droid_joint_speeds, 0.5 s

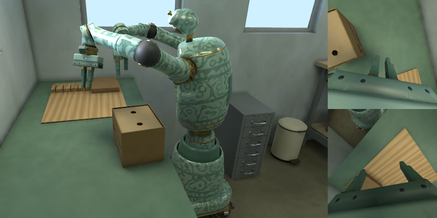R joints 125 -4 -91 76 -106 113 44, 470 87 206, 0 0 -100, 2 100 0, 94. L joints 170 63 -144 100 145 -130 159, 456 487 257, -1 35 -94, 100 0 -1, 16. Torso joints 222. Base. Camera -78 1346 617, 21 -88 -43, -97 -25 4

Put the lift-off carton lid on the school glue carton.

[0.02, 0.12, -0.12, 0.06, -0.04, -0.05, -0.43, 0.26, -0.35, -0.06, 0.37, 0.11, -0.01, -0.08, -0.06, 0.88, 0.002, 0.000, 0.000, 0.000]
